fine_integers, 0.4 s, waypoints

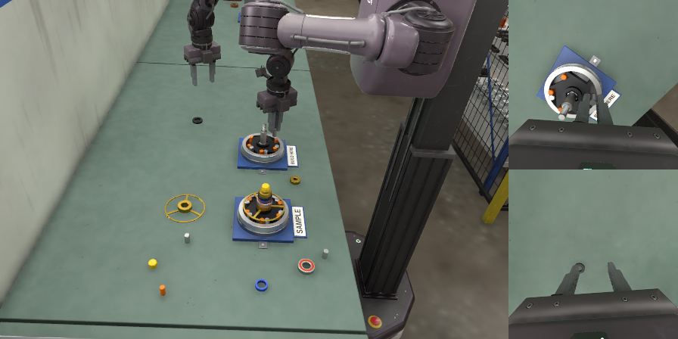R 567 -264 120, 0 0 -100, -85 -53 0, 52. L 325 -57 84, 0 0 -100, -85 -53 0, 11. Base. Camera 377 1003 762, 0 -78 -62, -100 -4 5
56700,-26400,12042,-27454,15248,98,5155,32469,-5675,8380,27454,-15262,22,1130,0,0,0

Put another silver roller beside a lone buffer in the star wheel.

56691,-26408,12044,-27458,15255,96,5155,32544,-5842,7210,27541,-15312,-117,875,8,5,0
